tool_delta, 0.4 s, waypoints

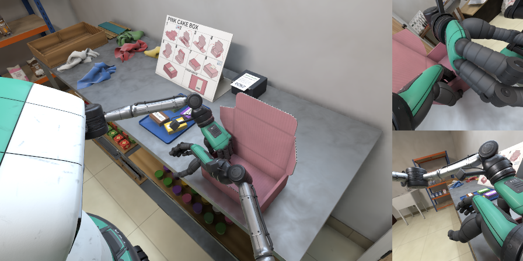R -129 617 474, -87 48 3, -14 -30 94, 57, tips 15 11 124, 21 83 125, 4 83 125, -12 83 121, -28 85 109. L 3 678 531, 0 100 0, -66 0 75, 7, tips 16 -38 122, 20 -59 124, 4 -60 124, -13 -59 121, -28 -60 109. Base. Camera 1510, -7 71 70, 99 10 0

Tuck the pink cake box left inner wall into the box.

R499500499500500500501t501500500i500500500m500500500r500500500l500500500 L500499507500501500493t502476489i500516494m501505498r501503499l500500500 B500500500
